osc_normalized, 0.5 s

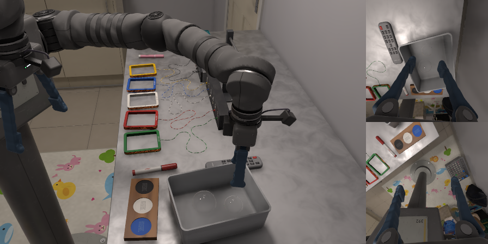R 327 -94 308, 0 0 -100, 13 -99 0, 124. L 698 122 144, 0 0 -100, 31 -95 0, 60. Camera 823 -423 714, -36 70 -61, 90 44 -1

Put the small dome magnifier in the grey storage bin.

[0.000, 0.000, 0.000, 0.000, 0.000, 0.000, -1.00, -0.001, 0.000, 0.005, 0.000, 0.000, 0.000, 0.03]
